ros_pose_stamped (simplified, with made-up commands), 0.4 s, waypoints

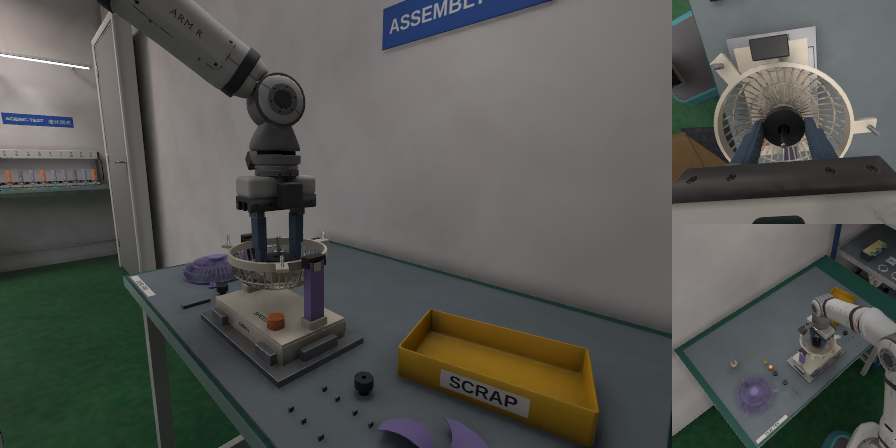R 467 -254 129, -1 0 -100, 96 -30 -1, 49. Base. Camera 98 -593 275, 83 53 -19, 54 -84 1
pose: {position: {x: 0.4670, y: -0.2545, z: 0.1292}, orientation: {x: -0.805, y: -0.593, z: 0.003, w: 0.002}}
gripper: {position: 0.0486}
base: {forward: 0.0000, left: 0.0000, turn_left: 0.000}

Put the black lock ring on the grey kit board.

pose: {position: {x: 0.4669, y: -0.2543, z: 0.1300}, orientation: {x: -0.443, y: -0.897, z: 0.003, w: 0.001}}
gripper: {position: 0.0387}
base: {forward: -0.0004, left: 0.0000, turn_left: 0.000}
